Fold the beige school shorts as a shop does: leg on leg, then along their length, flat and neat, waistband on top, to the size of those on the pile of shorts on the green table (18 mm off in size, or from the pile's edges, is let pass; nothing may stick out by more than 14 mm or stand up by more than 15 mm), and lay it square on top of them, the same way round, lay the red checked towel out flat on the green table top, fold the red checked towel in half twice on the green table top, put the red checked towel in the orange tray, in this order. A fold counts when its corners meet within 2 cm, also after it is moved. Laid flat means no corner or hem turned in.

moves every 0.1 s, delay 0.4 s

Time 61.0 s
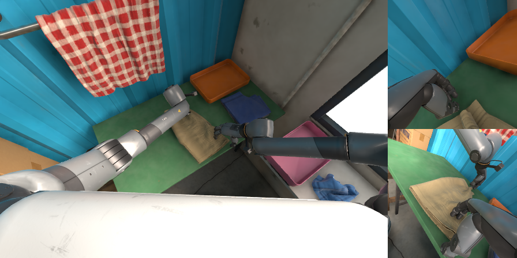C562 R540679331497600496419500559067t517510623i527590624m506597624r484583621e613575276 L478678387506600504534501406008t517466624i525441625m506441625r486440621e444607284 E502562

R506506497m500491500
Rm500493500
Ri500501500
hold
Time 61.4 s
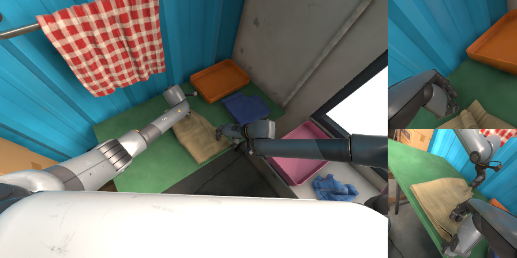C562 R541679330496600497419499559057t517510623i527582625m506586625r484583621e614575275 L478678387506600504534501406008t517466624i525441625m506441625r486440621e444607284 E502562

Ri500502500
R503505498i500502500m500496500 Lt500498500i500502500m500502500r500502500
R503502498i500503500m500497500 L500498500501503500500t501496499i500503499m500501499
R503497499499501499500 L500496499501507500500t500498500i500502500m500501500e487501498
R501492500500502499500m500498500 L499495498501509500500e484500498
R498487502501502499500 L498494497501510501500e485501496
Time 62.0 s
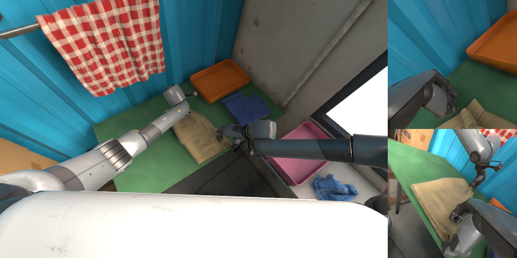C562 R541679330497600496419499558054t517511623i527580625m506581625r484583621e614574275 L478678387506600504534501406008t517466624i525441625m506441625r486440621e444607284 E502562

R496485504501502499500m500503500 L498493497502511501500e485501495
R496484505501502499500m500504500 L499493497502512501500e484500496
R494484507501502499500 L499494497502512501500
R493485508501502499500 L498494497502513501500
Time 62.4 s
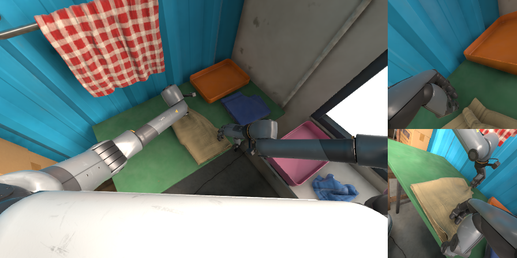C562 R542678329498600496420500560054t517511623i527583625m506579625r484583621e615573274 L478677386506600504526503403004t517463623i524443625m506442625r486442621e440608283 E502562

R493486509 L499494496502514501500
R493486509501501499500 L499494495502515500500
R493488508502501500500 L499494495502515501500
R495491507501501500500 L499494496502515501500
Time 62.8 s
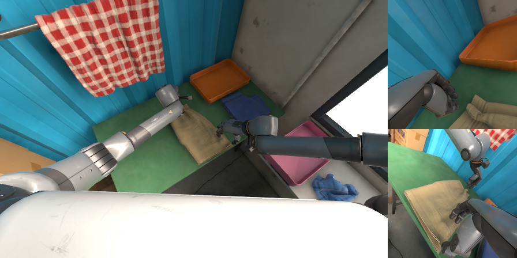C562 R540671332499600498422500562056t517511623i527583625m506582625r484583621e616571273 L478674385505600506509506401004t517464624i524443625m506442625r486442621e433608281 E502562

R497495504 L500495495502516501500
L499496495502516501500
L499497494502516501500
L499497495502516501500
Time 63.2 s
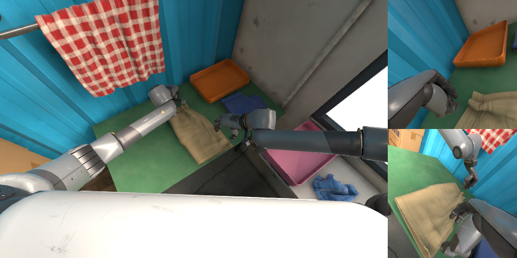C562 R537665336500600500423500564056t517511623i527583625m506583625r484583621e616569275 L477671383505600508486509401004t517464624i524443625m506442625r486442621e425606280 E502562

L500497494502516501500
L500498494502516501500
L501499494502516501500
L500500494502515501500
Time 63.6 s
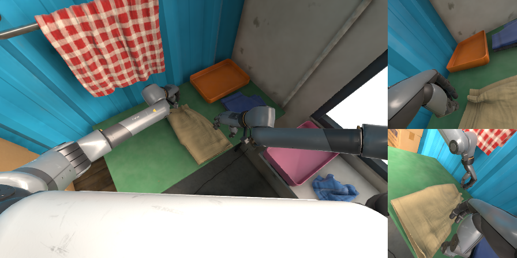C562 R536664337500600500423500564056t517511623i527583625m506583625r484583621e616569276 L477669381505599510463512408004t517464624i524443625m506442625r486442621e417602281 E502562

L501500494502514500500e488478513
L501501494502514500500
L500502494501513501500
L500502494501512501500
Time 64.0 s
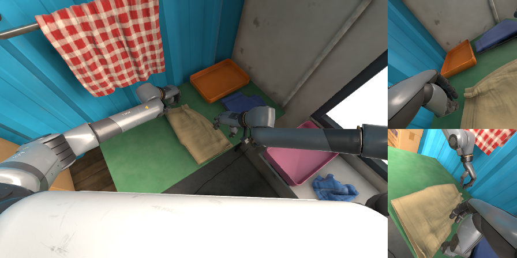C562 R536664337500600500423500564056t517511623i527583625m506583625r484583621e616569276 L477668378506599513441514420004t517464624i524443625m506442625r486442621e410596284 E502562

L500501495501511501500
L501501495501511501500
L502502494501510500500
L500502496501508500500
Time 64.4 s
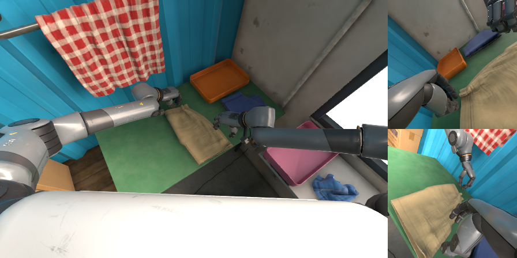C562 R536664337500600500423500564056t517511623i527583625m506583625r484583621e616569276 L477669376508599514426515435004t517463624i524443625m506442625r486442621e406586290 E502562

hold
hold
hold
hold
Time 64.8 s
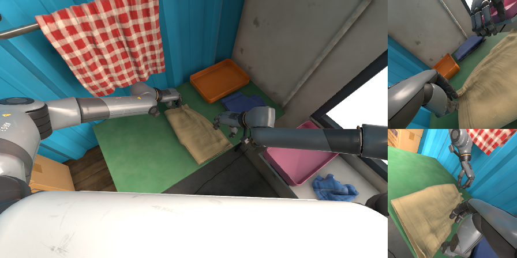C562 R536664337500600500423500564056t517511623i527583625m506583625r484583621e616569276 L477670374510598515416516449004t517463624i524443625m506442625r486442621e406576297 E502562

hold
L497501498500501501500
L493503495499501501500e497497500
L490503494498501501500e496497499
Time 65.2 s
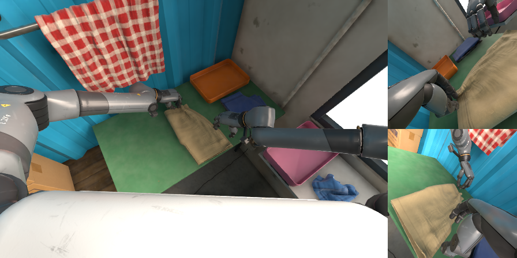C562 R536664337500600500423500564056t517511623i527583625m506583625r484583621e616569276 L477670373510598515414516451004t517463624i524443625m506442625r486442621e407572300 E502562

L490503494498502500500e496499497
L491503494498502500500
L493504495
L496507497
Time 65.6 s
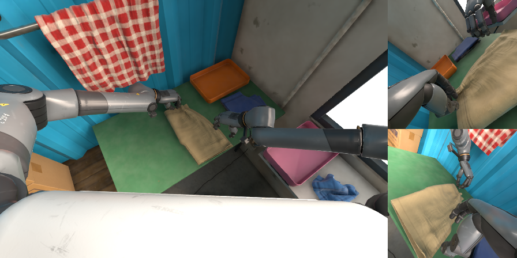C562 R536664337500600500423500564056t517511623i527583625m506583625r484583621e616569276 L475670372509599515414515452004t517463624i524443625m506442625r486442621e407571300 E502562

L498511499
L500512500
L500512500
L500509500
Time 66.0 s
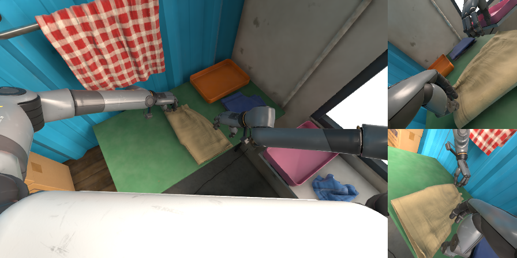C562 R536664337500600500423500564056t517511623i527583625m506583625r484583621e616569276 L472672370509599512413514454004t517463624i524443625m506442625r486442621e405572299 E502562

L499507500
L500504500
hold
hold
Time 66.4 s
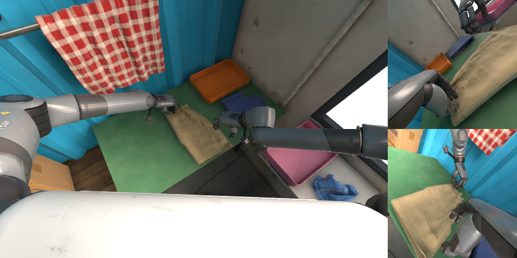C562 R536664337500600500423500564056t517511623i527583625m506583625r484583621e616569276 L471677370509599512412514454004t517463624i524443625m506442625r486442621e407577297 E502562

hold
L501500501499500502500t500506500i501495500m500495500r500495500
L503500502498500503500t500514500i501489500m500489500r499491500
L504500502498500503500t501521500i501484500m500487500r499490500
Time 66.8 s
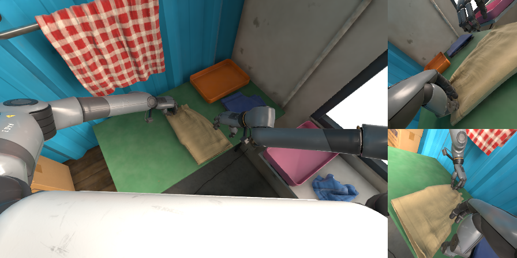C562 R536664337500600500423500564056t517511623i527583625m506583625r484583621e616569276 L471679370509599512412514454004t517463624i524443625m506442625r486442621e407579297 E502562

L503500501t501526498i502482500m500486500r499488500
L502500502499500502500t501529497i502482500m500485500r499484501
L502501501499500502500t500530496i502482500m500483501r498480500
L503500501t500530495i502483499m500481500r498483501e505495506
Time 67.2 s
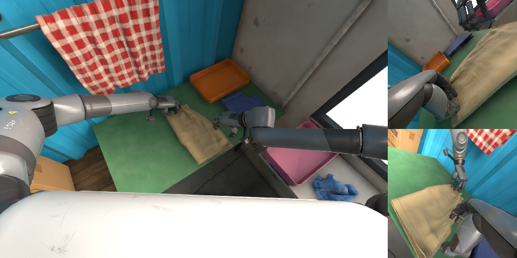C562 R536664337500600500423500564056t517511623i527583625m506583625r484583621e616569276 L472679370506599510412510453019t517471623i525436625m506435625r486436621e409577299 E502562

L503500502500500501500t500527494i502482499m500478499r498481500e504495505
L503500502t500521494i501486499m500476498r498482500
L503500501499500501500t500503500i501493500m500487499r499487499
L503499501t499489505i500497500m500494500
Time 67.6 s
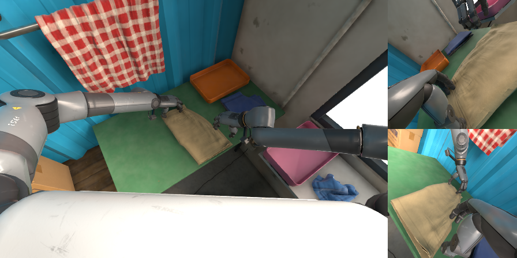C562 R536664337500600500423500564056t517511623i527583625m506583625r484583621e616569276 L473679371504600508412507453072t518503621i527413625m506416625r484416621e411576301 E502562

L503500501t499486506i500498500
L503500501500500501500
L503500502t500495502m500501500
L503500502t500497501m500502500
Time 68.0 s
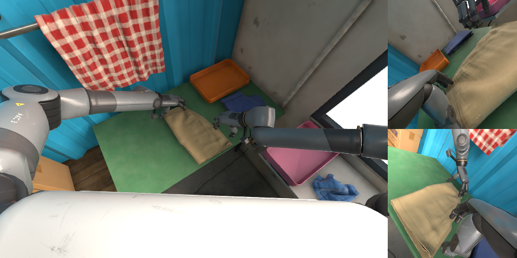C562 R536664337500600500423500564056t517511623i527583625m506583625r484583621e616569276 L474679371502600508412505453096t518524617i529397624m506393624r482396621e412574302 E502562

L503500501t500497501m500502500
L503500501t500496501i500502500r500504500
L503500502499500501500t500489503i499507502m500506501r501508500
L502500502r501508500
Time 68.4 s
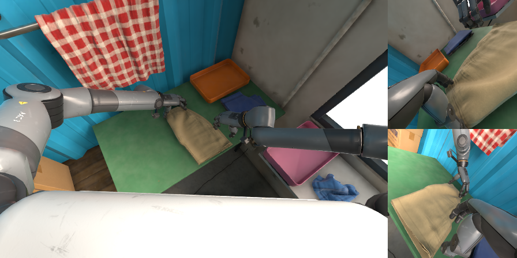C562 R536664337500600500423500564056t517511623i527583625m506583625r484583621e616569276 L475679372501600508412505453096t517513622i529397624m506392624r482395621e414574303 E502562

L503501501t500494502i500502500
L503501501t500499500i500499499m500501500
L503500501t500502500r500501500
L502500501t500502499i501495498
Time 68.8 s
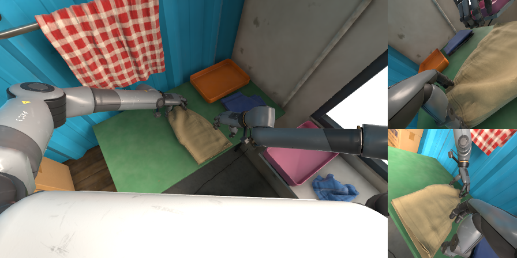C562 R536664337500600500423500564056t517511623i527583625m506583625r484583621e616569276 L477679373500600507412503453090t517506624i528403626m506397625r483401621e415574304 E502562

L502500502t500502500m500499500
L503500502r500501500
L503501501500500501500
L503500501
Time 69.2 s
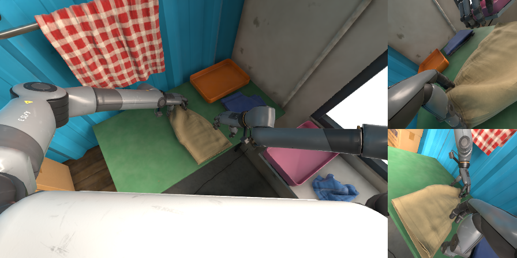C562 R536664337500600500423500564056t517511623i527583625m506583625r484583621e616569276 L478679373500600507412503453086t517505624i528407627m506399625r483404621e416575304 E502562

L503500502
L503500502t501500500
L503500501
L502500501
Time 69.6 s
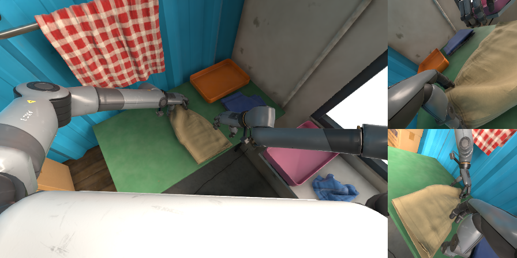C562 R536664337500600500423500564056t517511623i527583625m506583625r484583621e616569276 L479679374499600507412502453089t516507624i528406627m506398625r483405621e417575305 E502562

L503500502
L503500502
L503500501
L503500501
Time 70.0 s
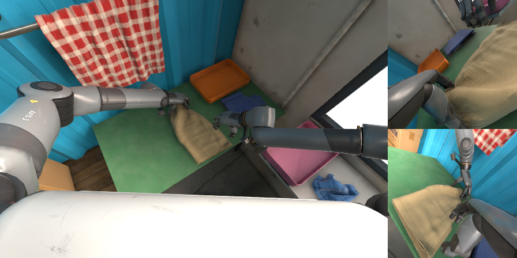C562 R536664337500600500423500564056t517511623i527583625m506583625r484583621e616569276 L480679374499600507412502453090t517508623i528406627m506398625r483405621e419575305 E502562

L503500501
hold
hold
hold
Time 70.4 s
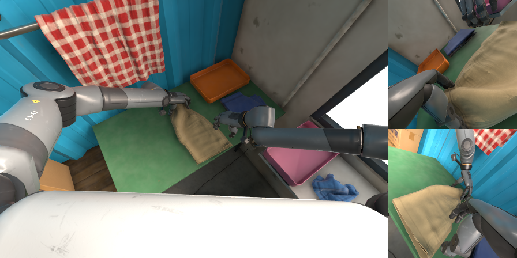C562 R536664337500600500423500564056t517511623i527583625m506583625r484583621e616569276 L481679375499600507412502453090t517508623i528406627m506398625r483405621e420575306 E502562

L500500501499500502500
L500500501497500504500
L501499501497500505500
L502498500497500505500
L502497500496500506500
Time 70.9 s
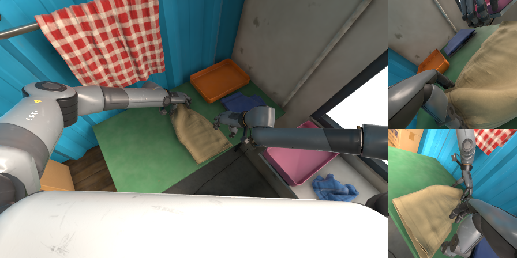C562 R536664337500600500423500564056t517511623i527583625m506583625r484583621e616569276 L482679375499600507412502453090t517508623i528406627m506398625r483405621e420576306 E502562

L502496501495500508500
L502496501495500508500
L502497501495500508500i500496498
L501498501496500507500
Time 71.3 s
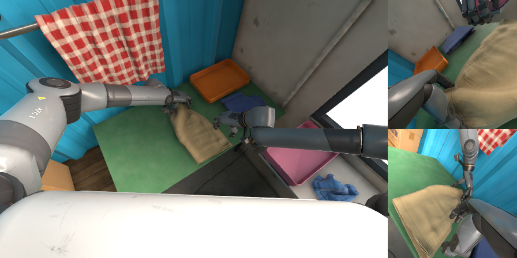C562 R536664337500600500423500564056t517511623i527583625m506583625r484583621e616569276 L482678375493600502412494453090t517508623i528405627m506398625r483405621e423574308 E502562

L502497501497500506500t500504499i501490497m500497500r499490500e513495505
hold
L501499500499500501500
hold
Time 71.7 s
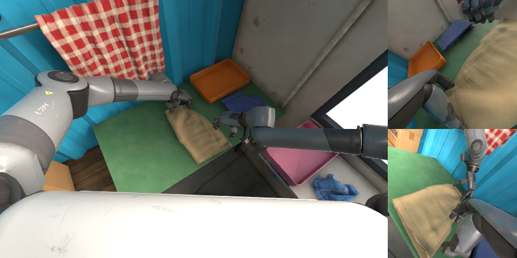C562 R536664337500600500423500564056t517511623i527583625m506583625r484583621e616569276 L482677376481598494413481454089t517507624i528405627m506398625r483405621e429572310 E502562

hold
hold
hold
L500497500501500499500t500498501i500501500m500502500r500503500
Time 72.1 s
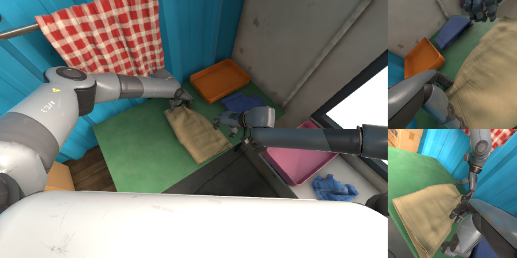C562 R536664337500600500423500564056t517511623i527583625m506583625r484583621e616569276 L483676376476597491415474455096t517511623i529399625m506395625r482395621e432571312 E502562

L500495500t500493501i499506500m500507500r501508500
L500494501501500498500t500488501i499509499m500511499r501512500
L500493500t500488501m500511500r501512500
L500493500501500498500i499507499m500512500r501512500
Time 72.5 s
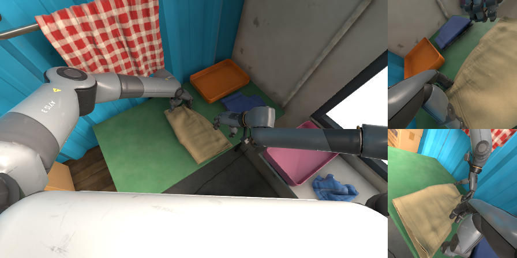C562 R536664337500600500423500564056t517511623i527583625m506583625r484583621e616569276 L483676376476597491415474455096t517511622i529399625m506395625r482395621e432571312 E502562

L501493500501500497500i499510500m500512500r501512500
L501493500501500497500t499497498i499513500m500512500r501512500
L501493500501500498500t499493499i499512500m500512500r501512500
L500493501501500497500t500490500i499512500m500512500r501512500
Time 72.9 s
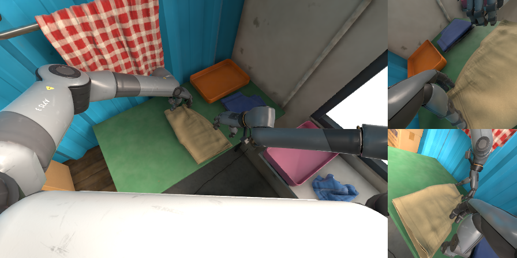C562 R536664337500600500423500564056t517511623i527583625m506583625r484583621e616569276 L483673376478597493414477454074t517498626i528409625m506407625r483409621e430569312 E502562

L501493501501500497500t500489500i499512500m500512500r501512500
L501494500501500497500t500489500i499507500r500505500
L501495500501500497500t500489500i499505500m500505500r500505500
L500496500501500497500t500489500i500503500m500504500
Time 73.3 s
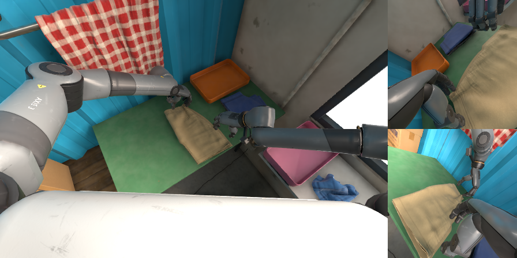C562 R536664337500600500423500564056t517511623i527583625m506583625r484583621e616569276 L483670376482598495413481454053t517492624i526423625m506423625r485424621e427568311 E502562

L500496500501500497500t500498499m500502499
L501497500501500497500t501488497i499508498m500505498
L501498500501500497500t500496500i500501500m500501500
L501499500502500497500t500492499i500504499m500501500
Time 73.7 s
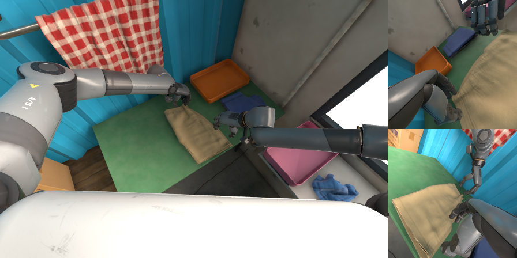C562 R536664337500600500423500564056t517511623i527583625m506583625r484583621e616569276 L484668377487599496412486454030t517479624i525433625m506433625r486433621e424567311 E502562

L501499501502499497500t499503501i500496501m500498501
L500500500501499497500t500502501
L500501500501500497500t500502501
L501502500501500497500i500499500
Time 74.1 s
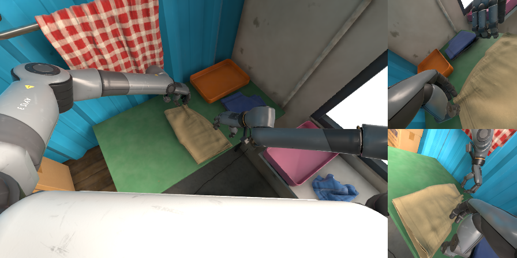C562 R536664337500600500423500564056t517511623i527583625m506583625r484583621e616569276 L484667377491600498412491454017t517470623i525438624m506436624r486435621e422567310 E502562

L501502500501500497500
L501503500501500497500
L500503500501500498500
L501503500501500498500
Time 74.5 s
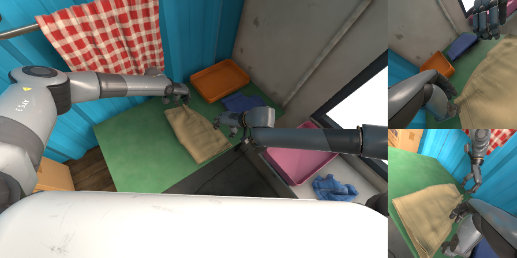C562 R536664337500600500423500564056t517511623i527583625m506583625r484583621e616569276 L485667377496600500412496453020t517472624i525435625m506435624r486435621e420568309 E502562

L501503500501500498500
L500503500501500498500
L500504500
L500507500
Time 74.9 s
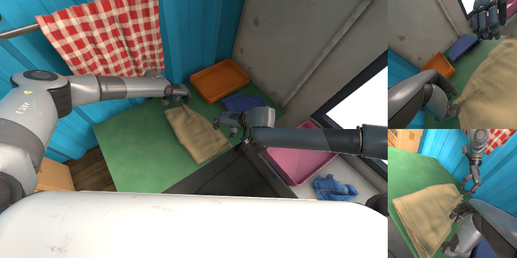C562 R536664337500600500423500564056t517511623i527583625m506583625r484583621e616569276 L485668377499600502412500453020t517471624i525435625m506435624r486435621e420570308 E502562

L500509500500500499500
L500511500e506506500
L500512499e507506500
L500510500
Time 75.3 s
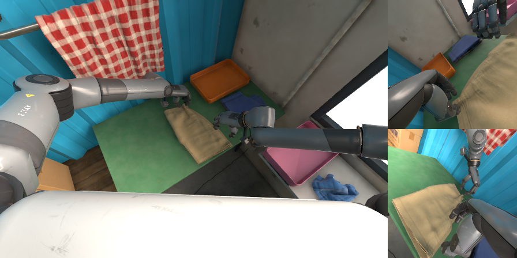C562 R536664337500600500423500564056t517511623i527583625m506583625r484583621e616569276 L486670377502600503412503453020t517471624i525435625m506435624r486435621e420572307 E502562

L500509499
L500505500
hold
hold
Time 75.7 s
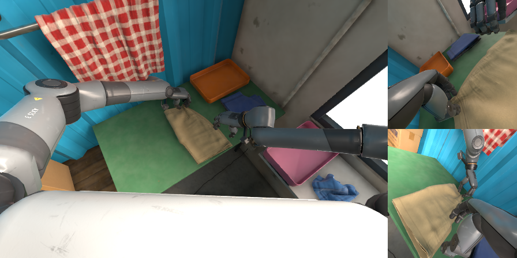C562 R536664337500600500423500564056t517511623i527583625m506583625r484583621e616569276 L486675377502600503412503453020t517471624i525435625m506435624r486435621e422575307 E502562

hold
hold
L500500500
Lt500502500i500498500m500499500r500498500
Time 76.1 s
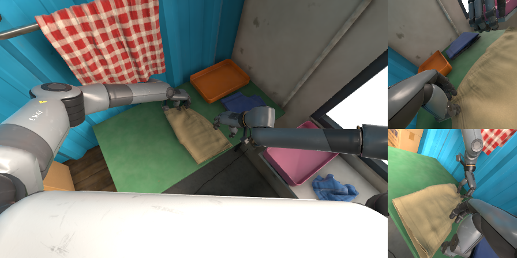C562 R536664337500600500423500564056t517511623i527583625m506583625r484583621e616569276 L486677377503600503412503453020t517471624i525435625m506435625r486435621e424577306 E502562

L501502500t500505500i500496500m500496500r500495500
L502504501m500496500
L502505501500500501500t500503500i500497500
L502505502
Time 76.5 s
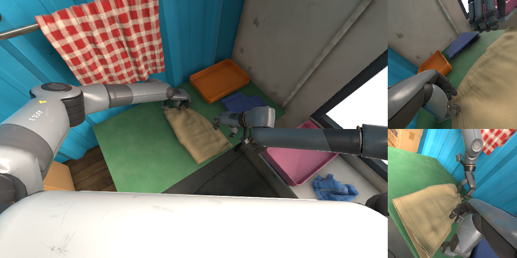C562 R536664337500600500423500564056t517511623i527583625m506583625r484583621e616569276 L486677377502600503412503453020t517471624i525435625m506435625r486435621e424577306 E502562

L502504501
L501503500
L500502501
hold
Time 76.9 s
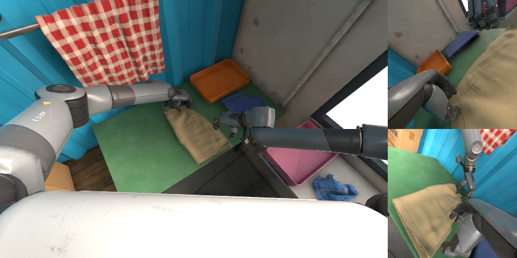C562 R536664337500600500423500564056t517511623i527583625m506583625r484583621e616569276 L486679378502600503412503453029t517476624i526431625m506431625r485430621e425578306 E502562

hold
L501502500t500497500i500501500m500501500r500502500
L502502501t500494499i500502500r501506500
Lt501483496i499508498m500504499
